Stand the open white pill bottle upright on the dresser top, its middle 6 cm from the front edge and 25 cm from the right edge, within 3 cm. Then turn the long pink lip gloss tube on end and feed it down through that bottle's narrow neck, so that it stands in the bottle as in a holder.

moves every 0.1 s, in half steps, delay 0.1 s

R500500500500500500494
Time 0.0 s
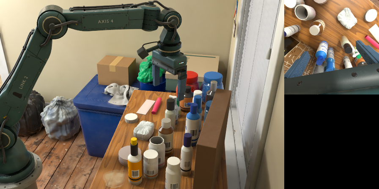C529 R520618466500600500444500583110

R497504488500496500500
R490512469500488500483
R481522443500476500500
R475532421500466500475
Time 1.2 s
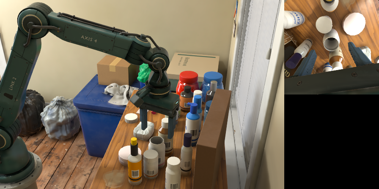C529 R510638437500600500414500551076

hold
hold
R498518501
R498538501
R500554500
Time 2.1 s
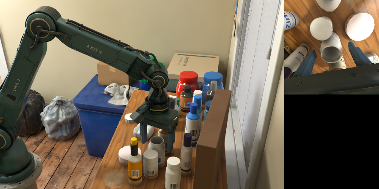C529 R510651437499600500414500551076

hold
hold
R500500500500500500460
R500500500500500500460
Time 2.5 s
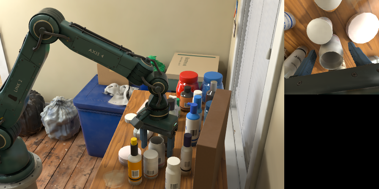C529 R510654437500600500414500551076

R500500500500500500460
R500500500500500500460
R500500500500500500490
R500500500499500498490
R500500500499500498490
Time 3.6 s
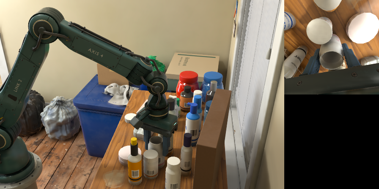C529 R510652437500600500414500551049

R487436515
R473440531
R453456554
R434476574
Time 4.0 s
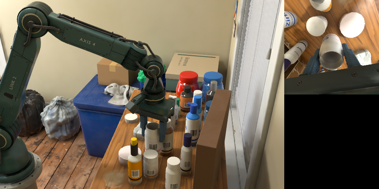C529 R505641443501600499414501551049

R423492584
R421502585
R435520572
R454538551
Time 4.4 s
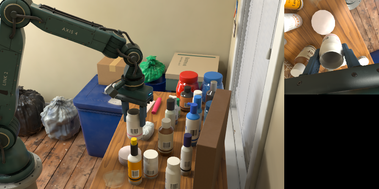C529 R491641459501600499414501551049

R474548528
R488546512
R497528504
R500512500
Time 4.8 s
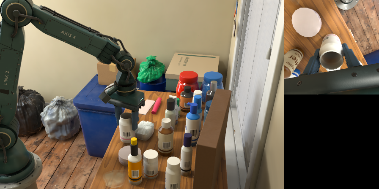C529 R487650463500600500414500551049

hold
R500500500
hold
R500504500
R500510500
R500516500
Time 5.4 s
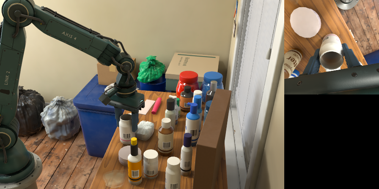C529 R487651463500600500414500551049

R500516500
R500512500
R500506500
R500502500500500500527
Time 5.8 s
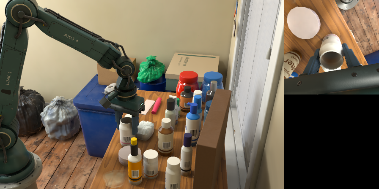C529 R487653463500600500414500551049

hold
hold
hold
hold
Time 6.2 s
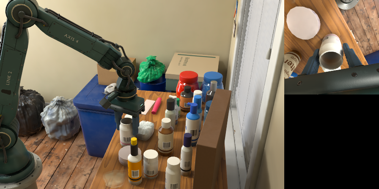C529 R487653463500600500414500551074

hold
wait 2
R501478502
R504456507504498498492
R516442528511494495500
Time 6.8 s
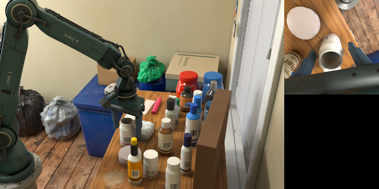C529 R487651463500600500414500551076

R528448553518490491480
R541470580527486487500
R550498598531484482468
R554514607535482481500
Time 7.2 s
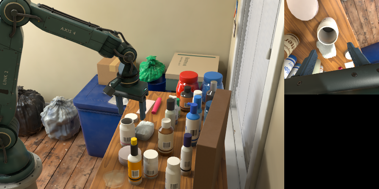C529 R493643475507599514410500544050

R556518611537482480489
R555520609539482479500
R553522603537482480495
R543530588531484482500
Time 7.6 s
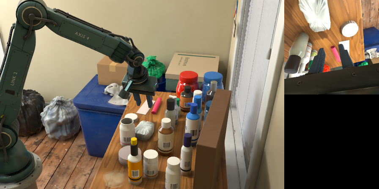C529 R505646497517591539406503533028

R532540567522488487500
R520546541516494492500
R511542523509496496500
R504526509
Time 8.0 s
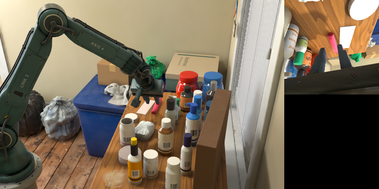C529 R511654509520583553404506527028

R501510502502500499500
hold
R500500500
hold
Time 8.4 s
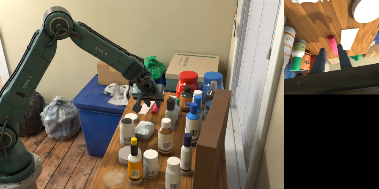C529 R511656510521582554404507527028

R499508503
R500520504
R501530506
R502534508
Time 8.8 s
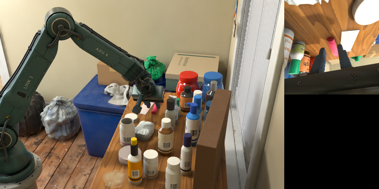C529 R511659510521582554404507527028

R502528508
R501518506
R499508503
hold
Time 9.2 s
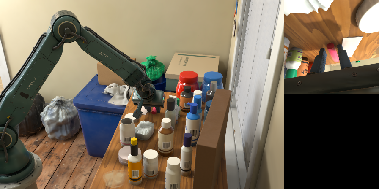C529 R511663512521582554404507527028

hold
hold
R500500500500502500472
hold
hold
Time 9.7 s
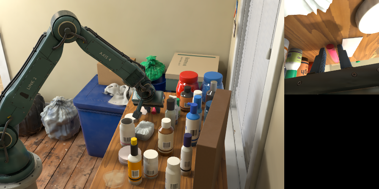C529 R511663512521582554404507528018

hold
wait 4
R500478500
R500456500
R501436497497498499500
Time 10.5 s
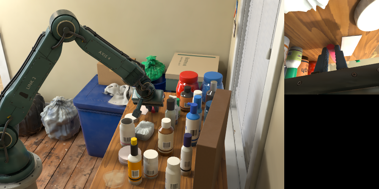C529 R511659512521582554404507528017

R497432495495496498500
R491430486488492497500
R486434476478488495500
R482446462465482492500
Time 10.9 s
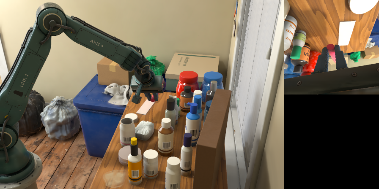C529 R509646509520586547403511522017

R476460456457478490500
R475472452454478489500
R475472450454478489500
R475472448453478490500
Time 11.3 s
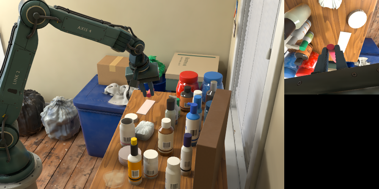C529 R505639499522595523402522502017

R475472450453476490500
R476472451454476491500
R475470450454476491500
R475468450453478490500
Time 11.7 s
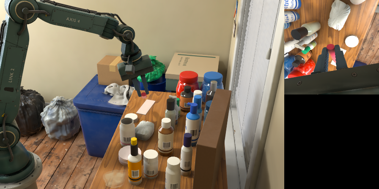C529 R500633489526596497406525479017

R477468449454478487500
R478468451454476489500
R480466450453476490500
R478466451453476490500
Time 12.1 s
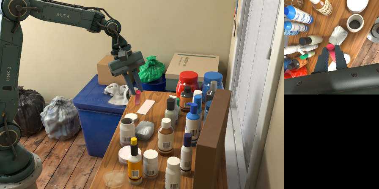C529 R495626479536589472413522456017

R479466452452476488500
R479464452452478488500
R480462454453478490500
R480462454453478490500
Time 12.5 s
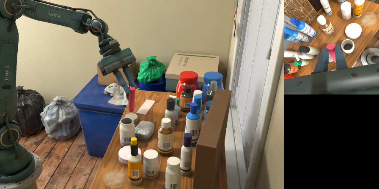C529 R491618470548573452423511437017

R482468458457478490500
R487486469468484493500
R493504481480490496500
R496510493490496498500
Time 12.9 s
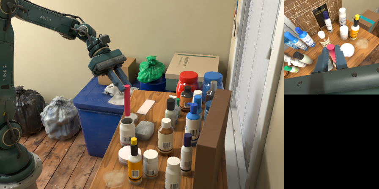C529 R488615463558559443431498428017

hold
hold
hold
R500516500
R499530498
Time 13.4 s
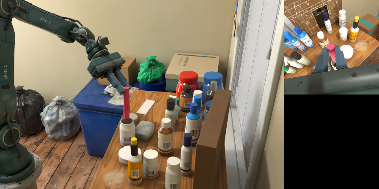C529 R487616463559557443431498427017

R499544498
R498548501
R498552501
R498552501
